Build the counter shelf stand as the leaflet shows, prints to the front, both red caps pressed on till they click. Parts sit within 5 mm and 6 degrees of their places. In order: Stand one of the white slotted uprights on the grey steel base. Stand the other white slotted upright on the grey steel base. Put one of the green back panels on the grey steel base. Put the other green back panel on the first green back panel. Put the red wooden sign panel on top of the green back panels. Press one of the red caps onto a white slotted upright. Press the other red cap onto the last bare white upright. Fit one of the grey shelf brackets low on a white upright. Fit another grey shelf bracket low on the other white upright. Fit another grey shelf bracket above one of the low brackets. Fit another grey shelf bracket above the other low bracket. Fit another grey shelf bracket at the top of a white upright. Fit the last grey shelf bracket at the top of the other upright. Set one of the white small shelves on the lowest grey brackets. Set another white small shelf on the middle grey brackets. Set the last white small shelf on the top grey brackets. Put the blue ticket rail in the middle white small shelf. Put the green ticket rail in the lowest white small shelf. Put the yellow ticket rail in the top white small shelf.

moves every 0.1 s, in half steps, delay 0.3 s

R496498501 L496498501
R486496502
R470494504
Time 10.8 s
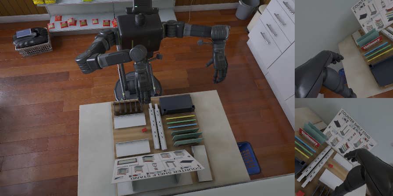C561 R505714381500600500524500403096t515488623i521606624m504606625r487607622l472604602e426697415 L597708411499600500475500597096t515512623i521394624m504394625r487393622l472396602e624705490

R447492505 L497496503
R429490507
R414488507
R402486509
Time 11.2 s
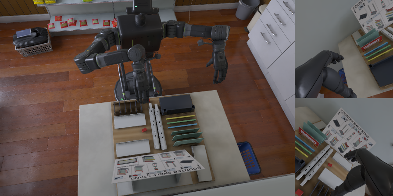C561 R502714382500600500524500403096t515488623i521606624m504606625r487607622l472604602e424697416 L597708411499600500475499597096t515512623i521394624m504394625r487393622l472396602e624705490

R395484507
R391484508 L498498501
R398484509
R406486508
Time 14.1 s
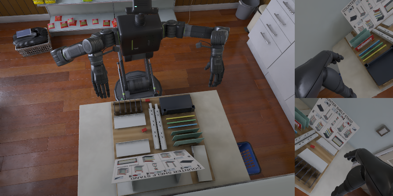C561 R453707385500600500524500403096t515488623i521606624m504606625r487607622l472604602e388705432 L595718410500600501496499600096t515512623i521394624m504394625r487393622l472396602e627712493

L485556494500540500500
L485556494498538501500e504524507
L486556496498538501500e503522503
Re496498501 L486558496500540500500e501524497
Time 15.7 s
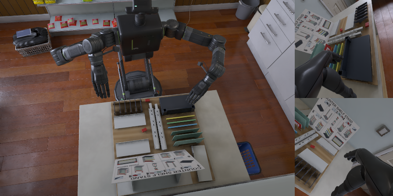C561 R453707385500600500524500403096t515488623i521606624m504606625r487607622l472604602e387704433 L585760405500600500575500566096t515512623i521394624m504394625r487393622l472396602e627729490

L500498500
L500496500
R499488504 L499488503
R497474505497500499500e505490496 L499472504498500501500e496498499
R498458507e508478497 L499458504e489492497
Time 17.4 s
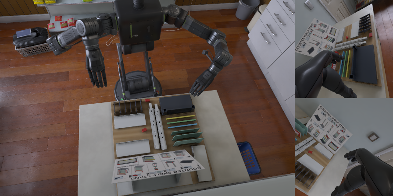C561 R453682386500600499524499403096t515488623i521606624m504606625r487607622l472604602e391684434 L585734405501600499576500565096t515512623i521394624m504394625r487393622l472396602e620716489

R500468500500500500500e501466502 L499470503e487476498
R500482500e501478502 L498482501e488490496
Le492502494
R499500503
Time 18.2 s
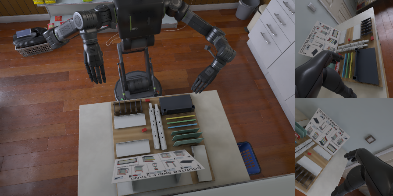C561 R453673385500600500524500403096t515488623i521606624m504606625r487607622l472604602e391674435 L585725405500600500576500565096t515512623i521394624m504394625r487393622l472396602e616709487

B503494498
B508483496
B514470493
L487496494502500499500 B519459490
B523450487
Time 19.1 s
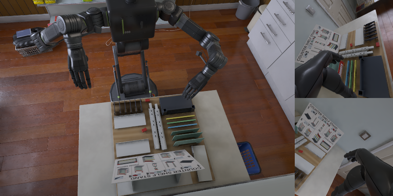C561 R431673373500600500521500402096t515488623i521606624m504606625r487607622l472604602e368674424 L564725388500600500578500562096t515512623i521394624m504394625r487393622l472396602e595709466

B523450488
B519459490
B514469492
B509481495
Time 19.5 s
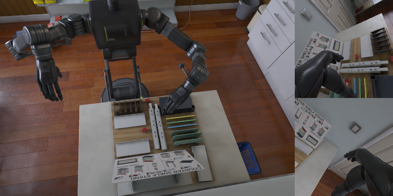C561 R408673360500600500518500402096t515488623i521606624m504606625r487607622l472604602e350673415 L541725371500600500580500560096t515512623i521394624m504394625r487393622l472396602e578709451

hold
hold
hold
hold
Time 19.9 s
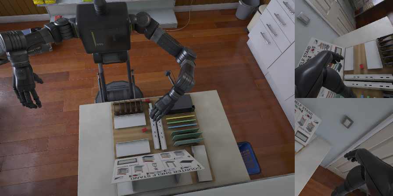C561 R391673353501600500515500401096t515488623i521606624m504606625r487607622l472604602e336673408 L525725360501600500582499558096t515512623i521394624m504394625r487393622l472396602e565709440

hold
hold
hold
L501498504
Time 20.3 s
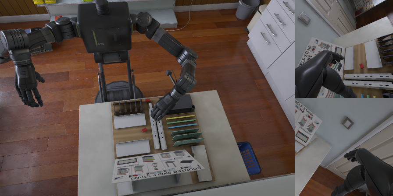C561 R394672354500600500515500401096t515488623i521606624m504606625r487607622l472604602e336673409 L527725361500600500582500558096t515512623i521394624m504394625r487393622l472396602e565709439

hold
hold
hold
Le492512494
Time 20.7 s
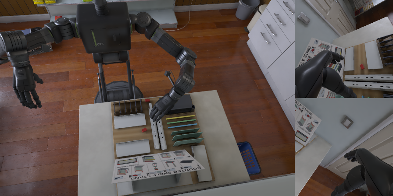C561 R393673353500600500515500401096t515488623i521606624m504606625r487607622l472604602e336673409 L526725361500600500582500558096t515512623i521394624m504394625r487393622l472396602e565709439

Le481526487
Le473538483
Le468540481
Le466540480
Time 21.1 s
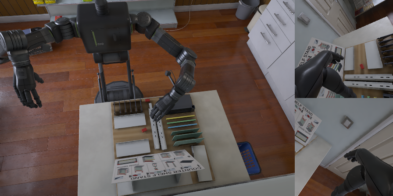C561 R393673353500600500515500401096t515488623i521606624m504606625r487607622l472604602e336673409 L526725361500600500582500558096t515512623i521394624m504394625r487393622l472396602e563711438

Le463534478
hold
Le487510492
hold
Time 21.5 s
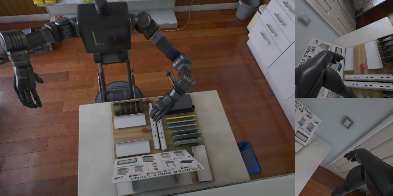C561 R393673353500600500515500401096t515488623i521606624m504606625r487607622l472604602e336673409 L526725361500600500582500558096t515512623i521394624m504394625r487393622l472396602e558717436

hold
hold
L498510501500504500500t500497501i500503501m500504500r500504500l500503502
L496526499500508500500t500491501i500509501m500509500r500510500l500507504
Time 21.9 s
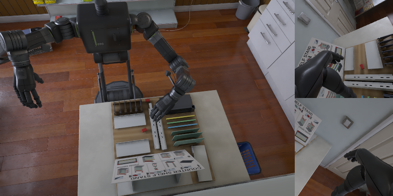C561 R393673353500600500515500401096t515488623i521606624m504606625r487607622l472604602e336673409 L526725361500600500582500558096t515512623i521394624m504394625r487393622l472396602e555721434

L494546500500516500500t500488501i500511501m500512500r500512500l500509504
L491560499500520500500t500488500i500512500m500512500r500512500l501509504
L489574497500526500500t500489500i500511500m500512500r500512500l501508503
L489588497500532500500t500488500i500511500m500512500r500512500l500509502
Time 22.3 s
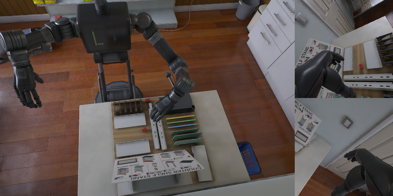C561 R393673353500600500515500401096t515488623i521606624m504606625r487607622l472604602e336673409 L525730360500600500585500553086t515503625i521403626m504402625r488403622l472402606e554722434

L488594496498534501500t500487500i500511500m500512500r500512500l500513501
L486598496498534501500t500488500i500511500m500512500r500512500l500513500
L489590497500530500500t500499500i500503500m500503500r500505500l500505500
L489582499500526500500t500492499i500504499m500502499r500505500l500504500
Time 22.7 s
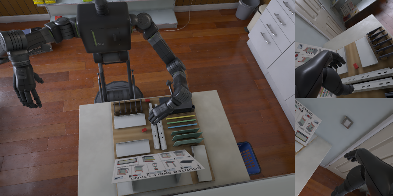C561 R393673353500600500515500401096t515488623i521606624m504606625r487607622l472604602e336673409 L523747359500600500594500534056t515489624i521418626m504418625r488418622l473415609e551728435

L493570498497518499500t499500500i500503500m500502500r500502500
L496558499497512499500t500496500i500505500m500505500r500503500l500503500
L499544503t500494499m500502500r500501500
L499532503500502500500t502479496i500510498m500505499
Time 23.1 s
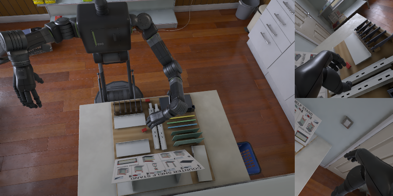C561 R393673353500600500515500401096t515488623i521606624m504606625r487607622l472604602e336673409 L521765358500600500599500517042t515481624i521424625m504423625r488426622l473423609e547731434

L501516502t500498500i500502500m500501500
Lt500505501i500498500
L501498502i500495501
hold
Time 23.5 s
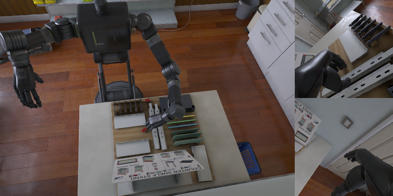C561 R393673353500600500515500401096t515488623i521606624m504606625r487607622l472604602e336673409 L521772358500600500599500514024t516469622i521432624m504428625r488427622l472425609e545733434

hold
Lt500501500
hold
L501496504
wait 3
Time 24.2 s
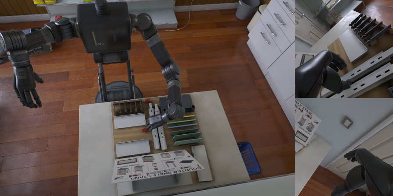C561 R393673353500600500515500401096t515488623i521606624m504606625r487607622l472604602e336673409 L521772358500600500599500514037t515479624i521427625m504427625r488427622l472425609e545733434

L501508502
L501520502
L501532502
L501536502
L501532502
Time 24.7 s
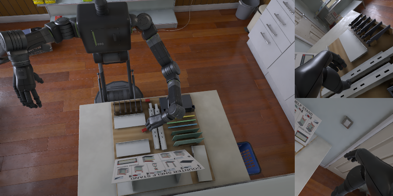C561 R393673353500600500515500401096t515488623i521606624m504606625r487607622l472604602e336673409 L521773359500600500599500514037t515479624i521427625m504427625r488427622l472425609e545734434

L501520502
L501516504
L503516503t499501501i500503500m500502500r500503500l500503500
Lt500499501i500505500m500504500r500505500l500505500
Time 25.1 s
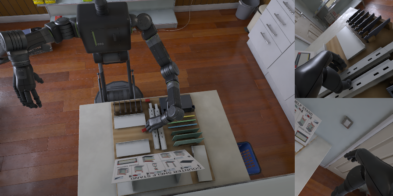C561 R393673353500600500515500401096t515488623i521606624m504606625r487607622l472604602e336673409 L521778358500600500599500514036t516478624i521427625m504427625r488427622l472425609e544735434

L505510503501500502500i500505500m500505500r500505500l500505500
Lt499500501i500505500m500505500r500505500l500505500
Lt499500501i500505500m500505500r500505500l500505500
Li500501500m500499500r500505500l500505500
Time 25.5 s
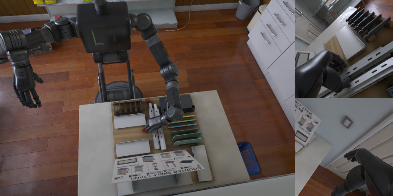C561 R392673353500600500515500401096t515488623i521606624m504606625r487607622l472604602e336673409 L521779358501600499599499514027t516472623i521431625m504430625r488430622l472428609e544735434

Lt499499501m500499500r500505500l500505500
Li500499500r500505500l500505500
Lt499498501r500501500l500505500
Lt499497501l500505500
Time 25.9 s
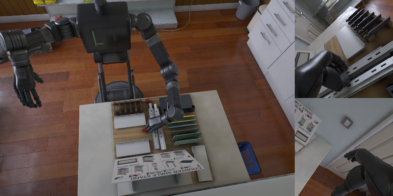C561 R392673353500600500515500401096t515488623i521606624m504606625r487607622l472604602e336673409 L521779358500600500599500514024t516471624i521433626m504432625r488436622l472434609e544735434

Lt500496500l500505500
Lt500495500l500505500
Lt499494500l500505500
hold
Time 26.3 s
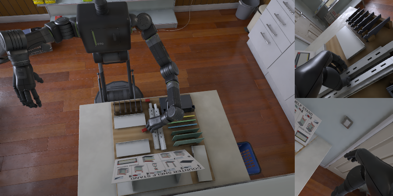C561 R392673354500600500515500401096t515488623i521606624m504606625r487607622l472604602e336673409 L521779358500600499599500514023t516470625i521432626m504432625r487437622l472441609e544735434

Lt499493499
Lt500492499
hold
Lt500494498i500504499m500501500l500494500
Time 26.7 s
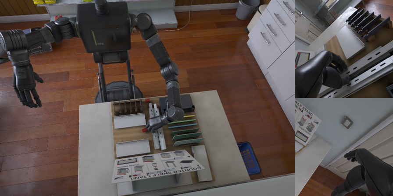C561 R393673354500600500515500401096t515488623i521606624m504606625r487607622l472604602e336673409 L521779358501600499599500514022t515468625i521432626m504432625r487436622l472447609e544735434

Lt500487496i500508498m500503499r500503499l501490500
Lt501479492i500511497m500505498r500504498
Lt502477492i499512497m500506498r500505498
Li499511497
Lr500501500
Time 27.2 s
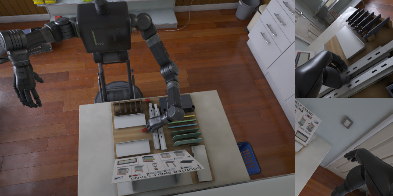C561 R393673354500600500515500401096t515488623i521606624m504606625r487607622l472604602e336673409 L521779358500600499599500514019t515467625i521434625m504433625r487436622l473438609e544735434

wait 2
L497510503r500501500
L497502503
L497490503
L496474501
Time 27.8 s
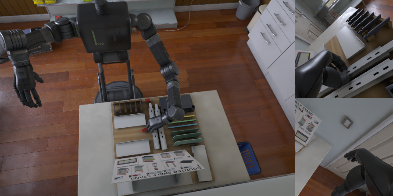C561 R393673354500600500515500401096t515488623i521606624m504606625r487607622l472604602e336673409 L521779359500600499599500515016t515466625i521436625m504433625r487440621l473437609e544735434

L498452501
L503438503
L509438508496500501500
L518442511492500501500
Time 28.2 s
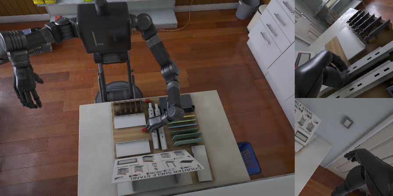C561 R393673353500600500515500401096t515488623i521606624m504606625r487607622l472604602e336673409 L521775358500600500599500514016t515465624i521435625m504432626r487440621l473437609e545734434

L536438520485498501500
L554434529477496501500
L569430538469494502500
R501498504 L580430543465494503500
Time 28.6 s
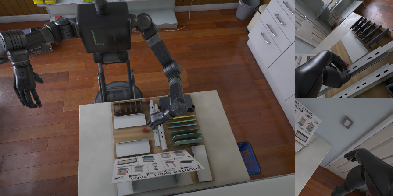C561 R393673353500600500515500401096t515488623i521606624m504606625r487607622l472604602e336673409 L524763360500600494599501515016t515464624i521435625m504432626r487440621l473437609e549732437

L587430547463494504500
L587434547461494504500
L586438545461494502500
L586444543461492502500
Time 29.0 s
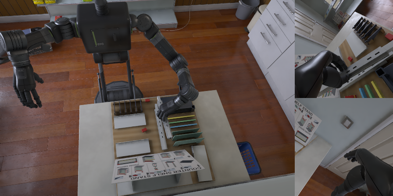C561 R393673353500600500515500401096t515488623i521606624m504606625r487607622l472604602e336673409 L540749367499596471598507518016t515464624i521435625m504432626r487440621l473437609e561732452

L583450540461492502500
L580454539461490502500
L577460536462490500500
L573468531461492498500
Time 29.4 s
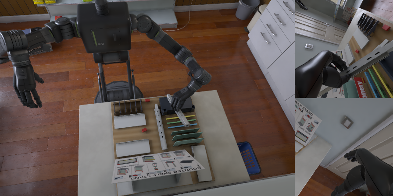C561 R393673353500600500515500401096t515488623i521606624m504606625r487607622l472604602e336673409 L557737375499584446597514520016t515464624i521435625m504432626r487440621l473437609e568732469

L570474527461492496500
L567480524461492496500
L564484521462492494500
L561488520462492494500
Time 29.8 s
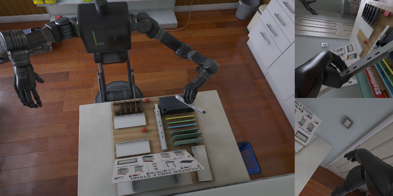C561 R393673353500600500515500401096t515488623i521606624m504606625r487607622l472604602e336673409 L573730380503566425596519521016t515464624i521435625m504432626r487440621l473437609e567736480

L556492517465492495500
L551498515468492494500
L542504512473494494500
L533510510479496494500
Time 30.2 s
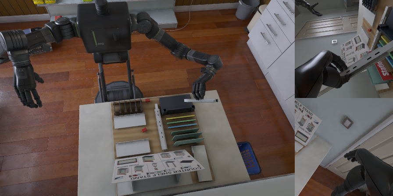C561 R393673353500600500515500401096t515488623i521606624m504606625r487607622l472604602e336673409 L586727384510543410595522521016t515464624i521435625m504432626r487440621l473437609e562742482

L521516506486498496500
L511518503491498499500
L504512501496498499500
hold
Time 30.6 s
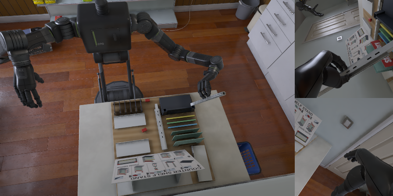C561 R393673353500600500515500401096t515488623i521606624m504606625r487607622l472604602e336673409 L594728385514528405595522520016t515464624i521435625m504432626r487440621l473437609e559745481

hold
hold
hold
hold
hold
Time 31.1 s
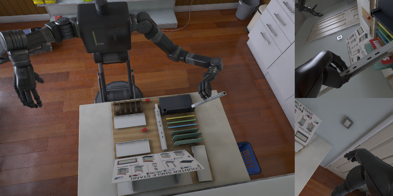C561 R393673353500600500515500401096t515488623i521606624m504606625r487607622l472604602e336673409 L595730385515526405595522521016t515464624i521435625m504432626r487440621l473437609e558746481

hold
L499490504498502501500
L503486508497504503500
L503496508
L501512502
L503516497
L506508494
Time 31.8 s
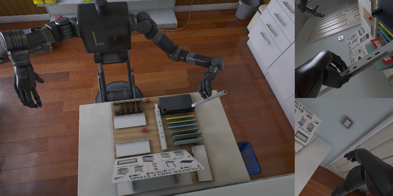C561 R393673353500600500515500401096t515488623i521606624m504606625r487607622l472604602e336673409 L595729386513525404595523519016t515464624i521435625m504432626r487440621l473437609e558746481

L506500494
L503500497499500498500
L488498508492502490500
L473496521483502480500
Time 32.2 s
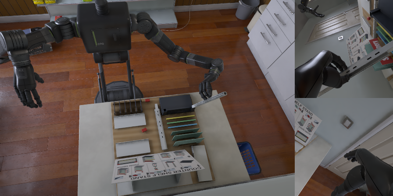C561 R393673353500600500515500401096t515488623i521606624m504606625r487607622l472604602e336673409 L596732385513525404595524519016t515464624i521435625m504432626r487440621l473437609e559745479

L464498531479502475500
L462498531479502473500
L461502530479504473500
L465508528480502477500
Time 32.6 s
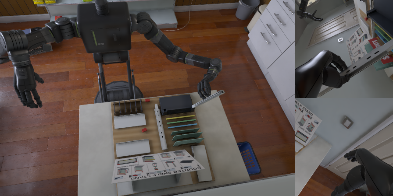C561 R393673353500600500515500401096t515488623i521606624m504606625r487607622l472604602e336673409 L593732388514515402598515516016t515464624i521435625m504432626r487440621l473437609e554750482

L477510518487502485500
L488506508
hold
hold
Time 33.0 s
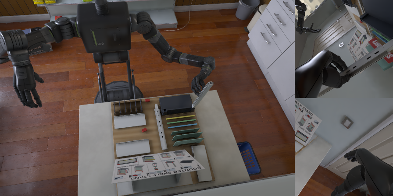C561 R393673353500600500515500401096t515488623i521606624m504606625r487607622l472604602e336673409 L586732394514500401599501514016t515464624i521435625m504432626r487440621l473437609e547755486

hold
L499506503498500501500
L497516505496502501500
L497524503
L498524501
